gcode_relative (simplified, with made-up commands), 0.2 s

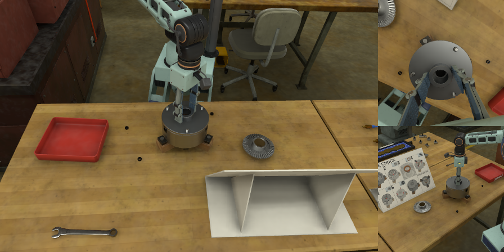R 471 100 1003, 0 0 -100, 85 -52 0, 56. Base. Camera 1079 175 1583, -68 -7 -73, -16 99 6

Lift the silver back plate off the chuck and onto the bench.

G91 G1 X-0.9 Y-0.3 Z0.0 A0.0 B0.0 C0.0 S21.3
